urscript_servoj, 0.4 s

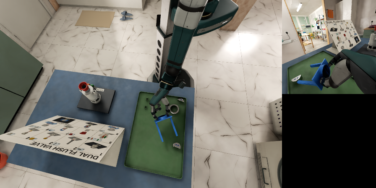R joints 51 48 125 -52 61, 438 -408 940, 74 -8 -67, -9 -100 2, 26, tips 15 17 124, 15 74 125, 6 44 65. Torso joints 733. Base. Camera 562 -524 1582, -39 10 -91, 41 91 -7
servoj([0.8893, 0.8457, 2.1788, -0.9060, 1.0626])
rq_move(185)
set_thumb([0.015, 0.017, 0.124])
set_index([0.015, 0.074, 0.125])
set_middle([0.006, 0.044, 0.065])
set_torso([0.733])
set_base([0.000, 0.000, 0.0000])

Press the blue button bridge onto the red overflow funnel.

servoj([0.8583, 0.6471, 2.1969, -0.7113, 0.7053])
rq_move(224)
set_thumb([0.015, 0.025, 0.123])
set_index([0.016, 0.067, 0.124])
set_middle([0.006, 0.045, 0.064])
set_base([0.000, 0.000, -0.0003])
